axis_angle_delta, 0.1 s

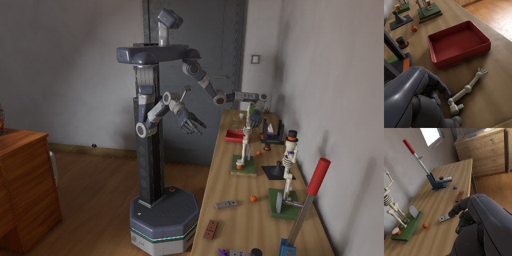R 478 -279 232, 79 27 -55, 33 -94 1, 52, tips 15 1 124, 15 92 125, 6 43 74, -10 41 66, -21 39 60. L 422 417 15, -31 -15 -94, -43 90 0, 22, tips 16 -21 125, 15 -71 125, 6 -43 75, -10 -40 66, -21 -39 59. Base. Camera 1063 -1212 648, -53 77 -35, 82 57 1

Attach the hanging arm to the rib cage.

right position: 0.0 0.0 0.0; gripper: 5.2; thumb: 0.0 0.0 0.0; index: 0.0 0.0 0.0; middle: 0.0 0.0 -0.1; ring: 0.0 0.0 0.0; little: 0.0 0.0 0.0
left position: 0.0 -0.1 -0.2; rotation: -1.00 0.01 -0.07 0.2; gripper: 0.4; thumb: 0.0 -0.4 0.0; index: 0.0 0.5 0.0; middle: 0.0 0.0 0.0; ring: -0.1 0.0 0.0; little: 0.0 0.0 0.0
base: 0.0 0.0 0.0
